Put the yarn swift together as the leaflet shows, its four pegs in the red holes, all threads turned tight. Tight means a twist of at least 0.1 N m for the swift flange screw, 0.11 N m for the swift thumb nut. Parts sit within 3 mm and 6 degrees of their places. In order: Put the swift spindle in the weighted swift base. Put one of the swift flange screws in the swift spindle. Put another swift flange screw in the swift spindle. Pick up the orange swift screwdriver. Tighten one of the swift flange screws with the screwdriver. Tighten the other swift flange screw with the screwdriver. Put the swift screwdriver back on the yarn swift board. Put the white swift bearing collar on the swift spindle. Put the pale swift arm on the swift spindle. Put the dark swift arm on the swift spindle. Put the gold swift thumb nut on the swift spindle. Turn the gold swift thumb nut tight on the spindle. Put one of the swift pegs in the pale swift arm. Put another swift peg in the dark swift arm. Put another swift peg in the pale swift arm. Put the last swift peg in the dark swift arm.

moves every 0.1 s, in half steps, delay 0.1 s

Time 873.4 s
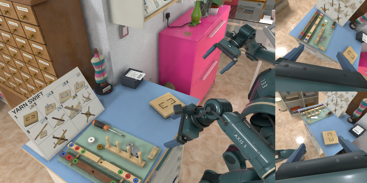C539 R580648477427562472448476582110e659665531 L518652378443577530530485594110e583621296

hold
B505500500
B518502500
B534503500
B546504500
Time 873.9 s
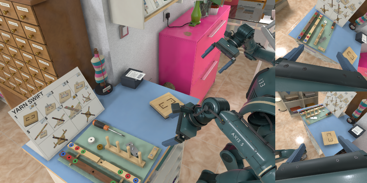C539 R574648480427562472448476582110e653665535 L513651382443576530530485594110e577621299

B550505500
B544505499
B530503499
B513501500
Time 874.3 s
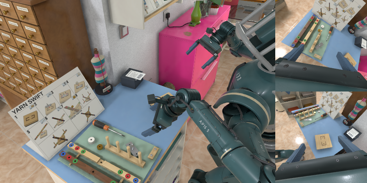C539 R558648491427563472448477582110e638665545 L496652393443577530530485594110e561621310

hold
hold
hold
hold
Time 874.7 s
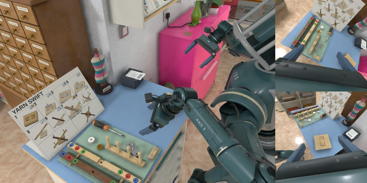C539 R558648491427562472448476582110e638665545 L497652393443577530530485594110e561621310

hold
hold
R509500513499504498500
R519502534496508498500
R535504559493516498500
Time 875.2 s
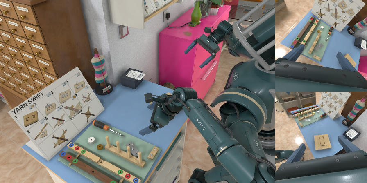C539 R559648492427563472449477583110e639665545 L497652393443577530530485594110e561621310

R546508579490522498500
R554514591489528496500
R554518591489530496500
R553524589489530496500e623492471
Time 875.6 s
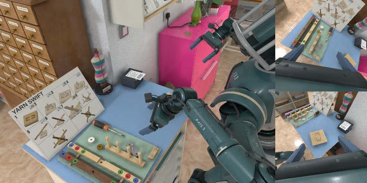C539 R568649508424562479462483591110e660665545 L497652393443577530530485594110e561621310

R549528585489530496500e596508465
R549538585488530495500e564542458
R547546583488530495500e542562454
R542552574489526496500e532564451
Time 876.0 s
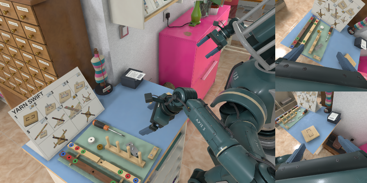C539 R581657528423563492485494599110e682672534 L497652393443577530530485594110e561621310

R535552559492522497500
R524542540495516497500
R514528522497510497500
R506516510499504498500
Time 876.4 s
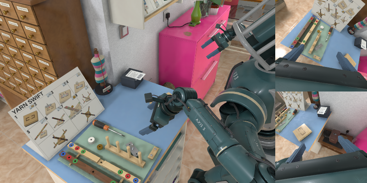C539 R588666539423564499499500600110e686680527 L497652393443577530530485594110e561621310

hold
hold
hold
hold
L497498503501500502500
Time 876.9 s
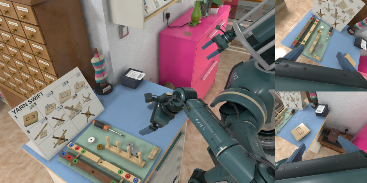C539 R588667540423564500500500600110e686681527 L497652393443577530530485594110e561621310

L493494504504498505500
L485492505507496508500
L481488508511494509500
L476482512513494512500
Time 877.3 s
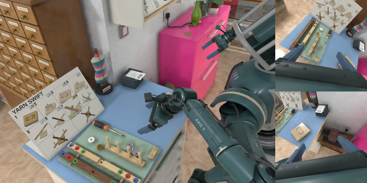C539 R588667540423564500500500600110e686681527 L494650394439572532528482594110e561621310

L470476515516494515500
L467470517520494517500
L466464521523494520500
L465460524525496523500
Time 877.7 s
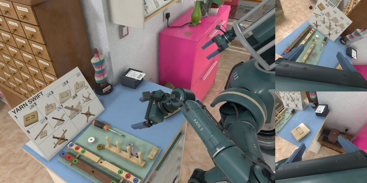C539 R588667540423564500500500600110e686681527 L487644398429559538527472592110e558623310

L467456529528498523500
L469450532532500525500e487512500
L474446538535504525500e487510500
L483442541535510525500e489508502
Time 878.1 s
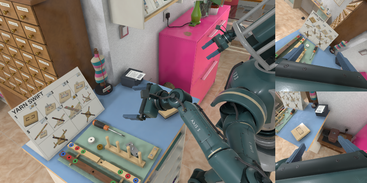C539 R588667540423564500500500600110e686681527 L481633405421536550533457584110e555625310

L491440545536514524500e484512503
L500440550535518523500e480514501
L511442553534524521500e480514501
L524448556531530521500e481514503
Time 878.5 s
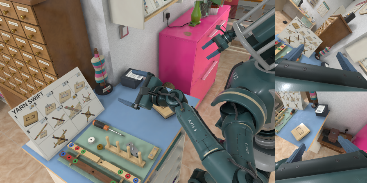C539 R588667540423564500500500600110e686681527 L481622414424512564549445568110e552627311

L537456558528536518500e481514503
L549466561523542515500e480514504
L559480560518546511500e478516505
L568496558511548507500e477516507
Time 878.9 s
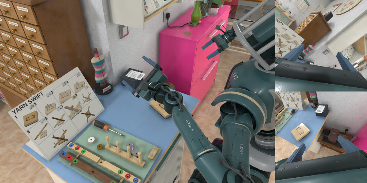C539 R588667540423564500500500600110e686681527 L490614427445490583570441539110e548630312

L577512556501550502500
L581528552493552498500
L582546546486552496500e472516511
L578564539477550491500e469518513
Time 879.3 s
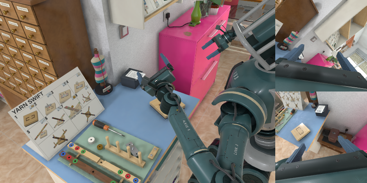C539 R588667540423564500500500600110e686681527 L509619439484492598580440508110e541634314

L570580530467544489500e469514513
L564594519457538487500e469510516
L552604508450530488500e467512517
L534614497444520487500e467514517
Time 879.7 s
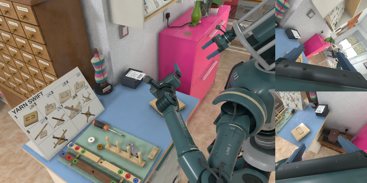C539 R588667540423564500500500600110e686681527 L521635443510516598577436503110e537636316

L517616486440510488500e469510519
L502612477440500491500e469508519
L485608468438490495500e470508520
L469598461441482498500e470508520
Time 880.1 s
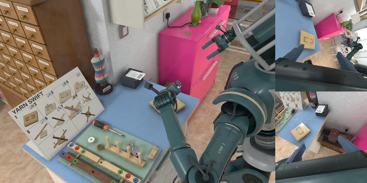C539 R588667540423564500500500600110e686681527 L523662438516559579573439532110e529638321

L455588457444474503500
L445574455448468507500
L438560453452462512500
L434544454459458517500
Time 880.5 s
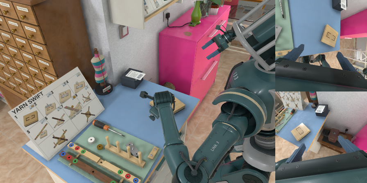C539 R588667540423564500500500600110e686681527 L513677430500583556566458563110e525640325

L434532457466456519500
L435520458473456521500
L436510460477456522500
L442500463483458523500e483498517
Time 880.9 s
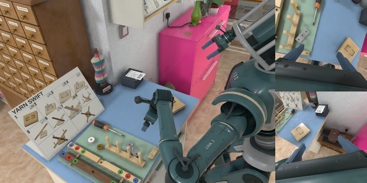C539 R588667540423564500500500600110e686681527 L497683420470591528542486590110e519641330

Re502498496 L447494466487460522500e486496515
L454490471490466522500e486500512
L459488474493470522500e486504512
L466486479496472520500e488502510
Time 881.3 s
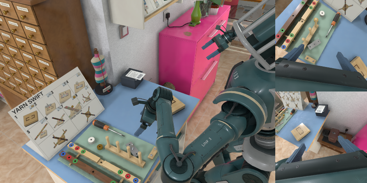C539 R588667540423564500500500600110e686681526 L488682414452587512520497598110e517641332

L473486484497476515500e491500508
L478488487498482513500e492500507
L487492490498488510500e494500502
L492496494500492506500e497500500
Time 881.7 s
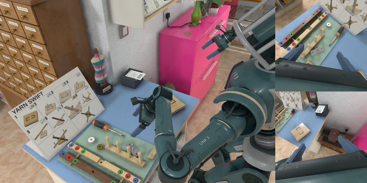C539 R588667540423564500500500600110e686680526 L482679411442581502504500600110e515641334

L496496498501496504500
hold
hold
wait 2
L502516499500500500460
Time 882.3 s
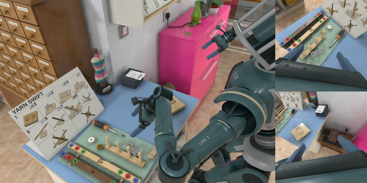C539 R588667540423564500500500600110e686681526 L481678410439580501502500600110e515641335

L502536499499500498460
L500564497499500498460
L499582498500500500460
L502584499500500500460
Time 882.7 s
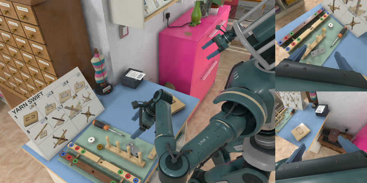C539 R588667540423564500500500600110e686681526 L482688410440580501502500600086e515643334

L503572500500500500460
L502550499500500500468
L500532500
L500514500
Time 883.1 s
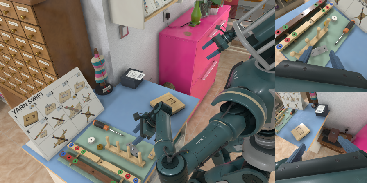C539 R588667540423564500500500600110e686681526 L482701410440580501502500600054e515645335

hold
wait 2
L500500500
hold
hold
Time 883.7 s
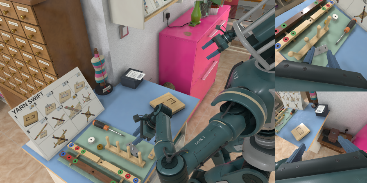C539 R588667540423564500500500600110e686681526 L482703410440580501502500600040e515646335

L497512500
L492524499
L489536499
L486542499
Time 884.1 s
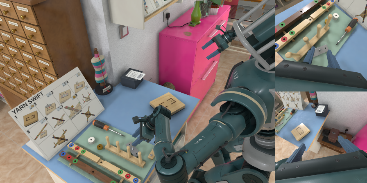C539 R588667540423564500500500600110e686681526 L481706410440580501502500600040e514646336

L486542499
L489536499e494504508
L493528501e494500505
L493518501
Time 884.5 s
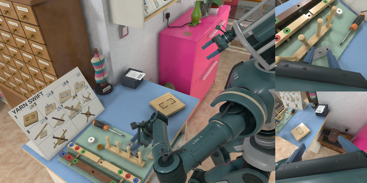C539 R588667540423564500500500600110e686681526 L478714410440580501502500600040e513648337

L496510498
L499504498
hold
L500500500500500500460
hold
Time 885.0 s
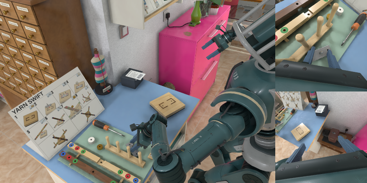C539 R588667540423564500500500600110e686681527 L477716410440580501502500600040e513649338

hold
hold
hold
hold
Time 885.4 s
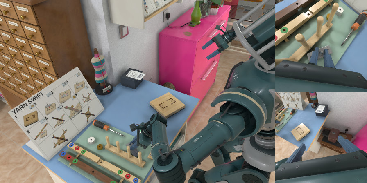C539 R588667540423564500500500600110e686681527 L477716410440580501502500600009e513649338

hold
hold
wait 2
L501492502
L503484503500502500500
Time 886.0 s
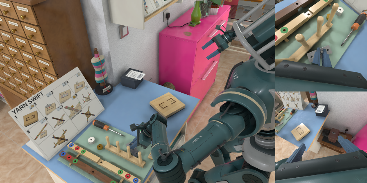C539 R588667540423564500500500600110e686681527 L477716410440580501501500600007e513649338

L505478512500506500500
L512478524500512500500
L526476546500524500500
L538472563501532502500
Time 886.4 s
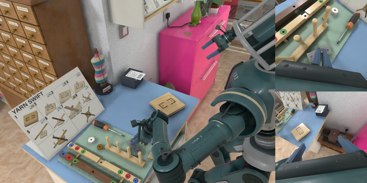C539 R588667540423564500500500600110e686681527 L481711415441580507511500599007e512648339

R500500500 L541474570501536502500
L541480570500538500500
L540486568500538500500
L537488565500538500500
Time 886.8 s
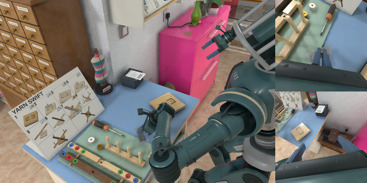C539 R588667540423564500500500600110e686681527 L489707429444580522538500593007e509649344

L540488566500538500500e482500528
L541490563500538500500e482494531
L539492561500536500500e484502527
L538492560500536500500e485504529
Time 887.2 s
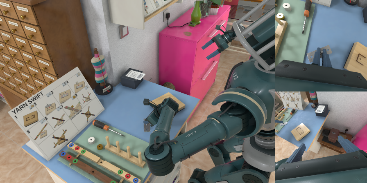C539 R588667540423564500500500600110e686681527 L498705443452580537562500579007e506650350

L539494561502538499500
L539494561502538499500
L539494558500538500500
L541496560500538500500
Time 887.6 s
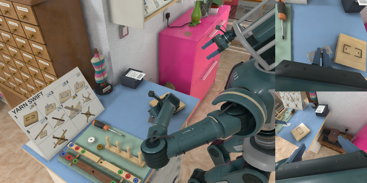C539 R588667540423564500500500600110e686681527 L507704455465580549581500559007e503651358

L542498561500538500500
L542498561500538500500e486498549
L542498561500536500500e486494551
L543498563502536499500e489500552
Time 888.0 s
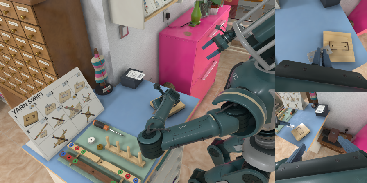C539 R588667540423564500500500600110e686681527 L515704466478580555593500537007e500651365

L546502566502538499500e491504557
L547504568500536500500e491504560
L545508562500532500500e495500565
L537512553500528500500
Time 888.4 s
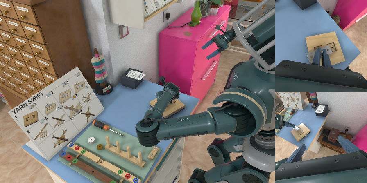C539 R588667540423564500500500600110e686681527 L526705482495581559600500508007e498651381

L523516533501518502500
L510518512
L503512500
L500504500502500499500
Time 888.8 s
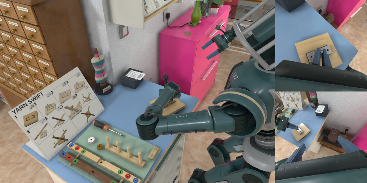C539 R588667540423564500500500600110e686681527 L529708486499580560600501500007e499653386

hold
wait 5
L499500498
L499504498
L499508498
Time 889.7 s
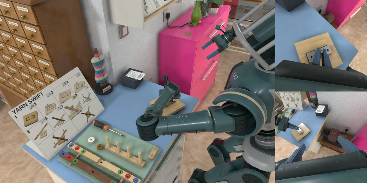C539 R588667540423564500500500600110e686681527 L529708486500580560600500500007e499653385

L499510498
L500508500499498498500
L500506500
L500504500500500500500
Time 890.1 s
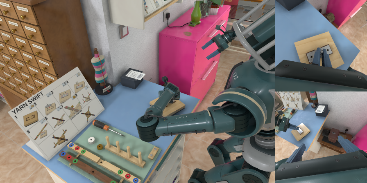C539 R588667540423564500500500600110e686681527 L529710486500580560600499501007e499654385

L500504500
hold
hold
hold
L500502500500500500519
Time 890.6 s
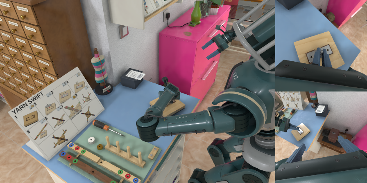C539 R588667540423564500500500600110e686681527 L529711486500580560600500501007e499655385

hold
hold
hold
hold
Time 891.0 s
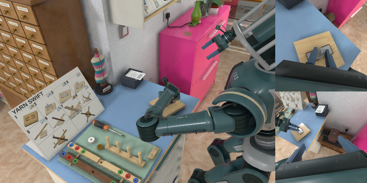C539 R588667540423564500500500600110e686681527 L529711486500580560600500501026e499655385

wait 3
L500486494
L501476489500500500504
L500482479496494498500
L500496466493488495500
